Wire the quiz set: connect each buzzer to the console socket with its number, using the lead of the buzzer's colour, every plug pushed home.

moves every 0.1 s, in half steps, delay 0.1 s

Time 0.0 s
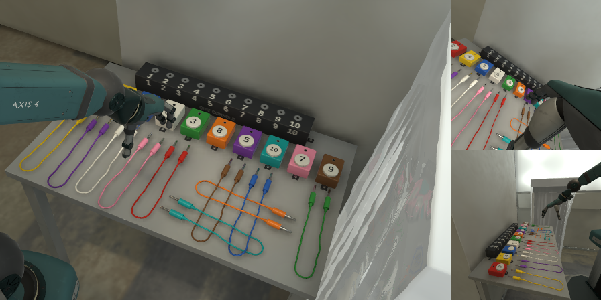C548 R475675411499600501559500580096t515488623i521606624m504606625e415582321

hold
B500500496
B500500486
B500500472
R502500500 B500500459
B500500448
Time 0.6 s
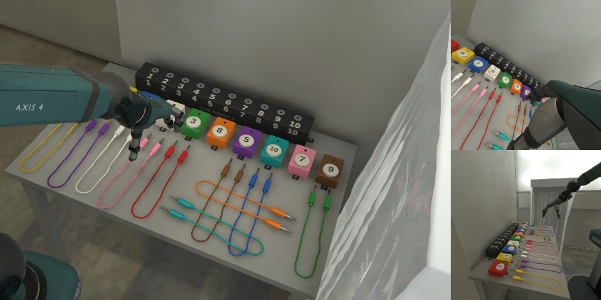C548 R480675408499600501564500577096t515488623i521606624m504606625e415582322

B500500438
B500500431
R500500498 B500500426
B500500425
B500500425
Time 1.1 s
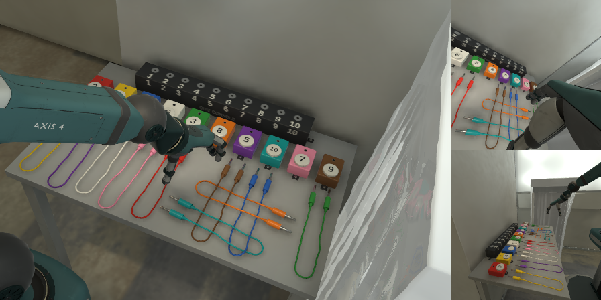C548 R501675390500600501581500559096t515488623i521606624m504606625e417582323

R502500500 B500500429
B500500435
R500500500 B500500445
B500500456
B500500468
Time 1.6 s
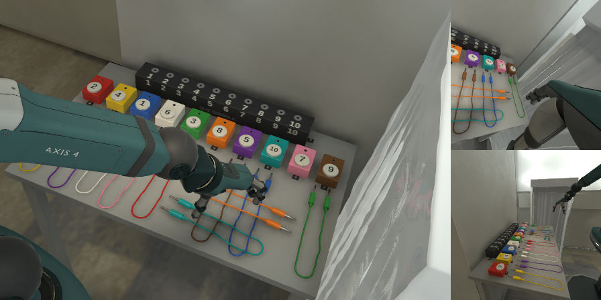C548 R517675369500600501593500538096t515488623i521606624m504606625e419582324

R500500500 B500500481
B502500491
B509500486
B520499469
B530499451
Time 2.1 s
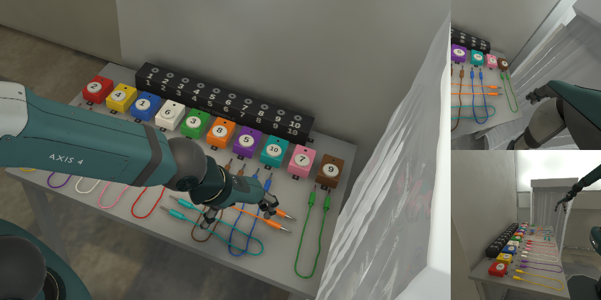C548 R522675363500600501595500531096t515488623i521606624m504606625e420582325

B537498442
B539498438
B537498440
B531498449
B522499464
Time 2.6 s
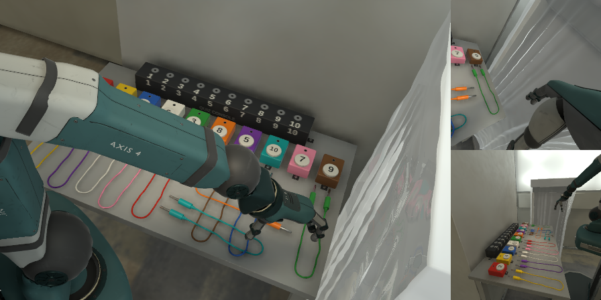C548 R543675355500600501600500509096t515488623i521606624m504606625e435582339

B511500484
R498498500
hold
hold
hold
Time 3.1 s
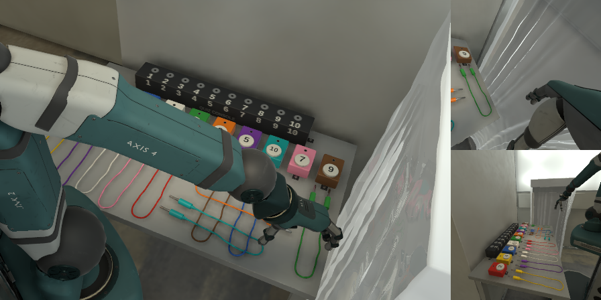C548 R547675353500600501600500505096t515488623i521606624m504606625e440582342

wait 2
R500496500
R500490500e500490500
R500482500e502480500
R500476500e502472500
R500470500e502468500
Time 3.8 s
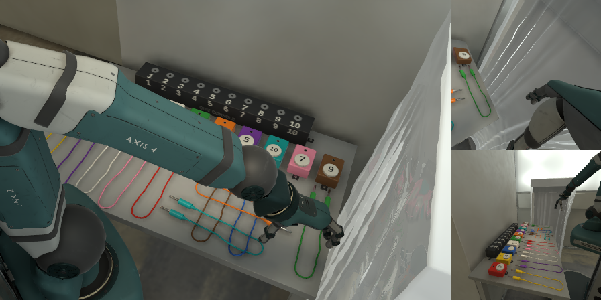C548 R547673353500600501600500505096t515488623i521606624m504606625e440580342

R500462500e500462500
R500454500e498460500
R500448500e494460500
R500450500e496460500
R500458500e500458500
